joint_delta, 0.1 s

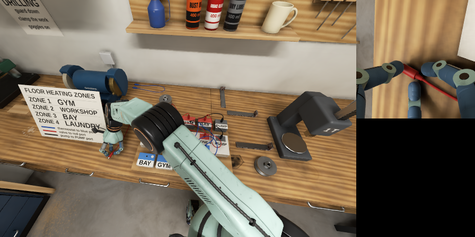R joints -56 63 61 32 62 65, 240 604 17, -47 24 -85, 76 -38 -53, 26, tips 0 -27 146, 17 8 146, -17 8 146. Torso joints 313. Base. Camera 41 218 675, 57 7 -82, 13 -99 0

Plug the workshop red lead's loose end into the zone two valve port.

R500502501501499499474t500500500i486494495m514494495 B500500500
